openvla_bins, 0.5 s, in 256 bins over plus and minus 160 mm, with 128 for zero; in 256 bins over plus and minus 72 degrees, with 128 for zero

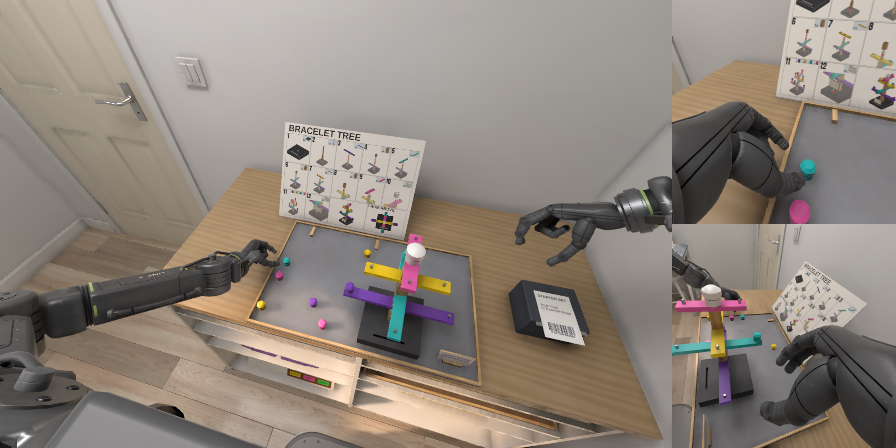R 344 43 470, -41 79 45, -57 -61 55, 41, tips 12 12 104, 20 66 105, 6 66 105, -8 34 55, -18 33 50. L -168 90 753, 63 33 70, 33 70 -63, 18, tips 12 -18 104, 12 -61 105, 5 -37 62, -8 -34 55, -18 -33 50. Base. Camera 674, 0 -67 -74

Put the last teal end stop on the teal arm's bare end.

128 128 128 128 128 128 130 128 128 128 128 128 128 128 128 128 128 128 128 128 128 128 144 136 146 128 128 128 57 128 128 128 128 128 128 128 128 128 128 128 128 128 128 128 128 128 128
